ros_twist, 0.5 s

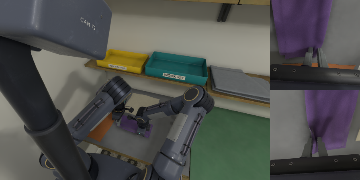R 423 -62 20, 17 0 -99, 99 -1 17, 13. L 441 118 25, -11 0 -99, -99 1 11, 12. Base. Camera -117 -180 819, 74 24 -62, 32 -95 1

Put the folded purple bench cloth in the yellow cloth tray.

right_twist: {linear: {x: -0.008, y: 0.000, z: -0.002}, angular: {x: 0.00, y: 0.00, z: 0.00}}
right_gripper: {position: 0.003}
left_twist: {linear: {x: -0.007, y: 0.000, z: -0.003}, angular: {x: 0.00, y: -0.07, z: 0.00}}
left_gripper: {position: 0.004}
cmd_vel: {linear: {x: 0.000, y: 0.000}, angular: {z: 0.000}}
